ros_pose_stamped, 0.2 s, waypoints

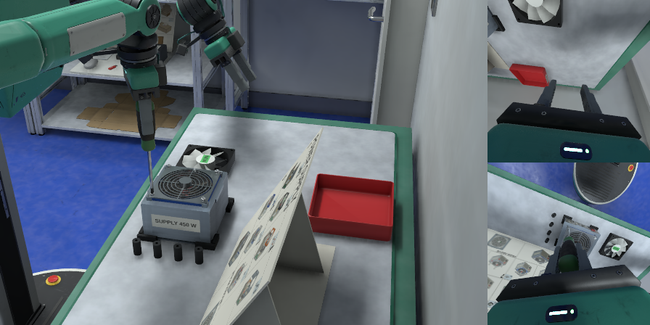R 452 -184 262, 1 0 -100, -51 86 -1, 29. L 563 182 202, 57 -5 -82, 8 100 0, 50. Base. Camera 859 -1146 795, -19 84 -52, 98 22 0
right_pose: {position: {x: 0.4517, y: -0.1839, z: 0.2623}, orientation: {x: -0.266, y: 0.964, z: -0.001, w: 0.006}}
right_gripper: {position: 0.0289}
left_pose: {position: {x: 0.5634, y: 0.1818, z: 0.2021}, orientation: {x: 0.037, y: 0.953, z: -0.014, w: 0.299}}
left_gripper: {position: 0.0500}
base: {forward: 0.0000, left: 0.0000, turn_left: 0.000}

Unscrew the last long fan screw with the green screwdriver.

right_pose: {position: {x: 0.4515, y: -0.1836, z: 0.2595}, orientation: {x: -0.270, y: 0.963, z: 0.000, w: 0.006}}
right_gripper: {position: 0.0000}
left_pose: {position: {x: 0.5636, y: 0.1819, z: 0.2018}, orientation: {x: 0.037, y: 0.954, z: -0.014, w: 0.299}}
base: {forward: 0.0000, left: 0.0001, turn_left: 0.000}
